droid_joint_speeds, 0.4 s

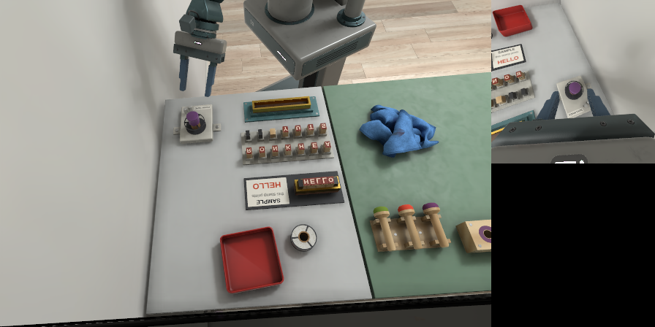R joints -19 13 6 131 94 7 63, 495 235 131, 49 38 -79, 73 -67 13, 53. Torso joints 452. Base. Camera 600 735 660, -18 -43 -89, -87 49 -6

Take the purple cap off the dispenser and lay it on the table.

[-0.42, 0.15, -0.44, -0.08, 0.94, 0.05, -0.32, 0.52, 0.000, 0.000, 0.000, 0.000]
